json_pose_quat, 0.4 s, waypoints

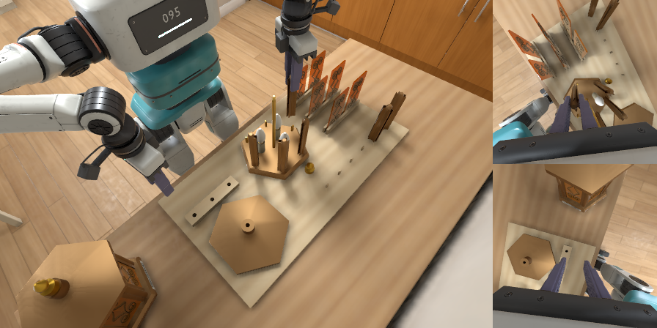R 372 -260 213, 0 0 -100, -98 -18 0, 44. L 377 188 233, 1 1 -100, 94 -34 1, 20. Base. Camera 763 -265 781, -43 29 -85, 66 75 -8
{"right": {"position": [0.372, -0.260, 0.213], "rotation": [0.001, 0.769, -0.639, 0.000], "gripper": 0.044}, "left": {"position": [0.377, 0.188, 0.233], "rotation": [0.001, 0.818, 0.575, 0.007], "gripper": 0.020}, "base": [0.000, 0.000, 0.000]}

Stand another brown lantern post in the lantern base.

{"right": {"rotation": [0.001, 0.769, -0.639, 0.001]}, "left": {"position": [0.319, 0.140, 0.213], "rotation": [0.001, 0.851, 0.525, -0.001], "gripper": 0.010}}
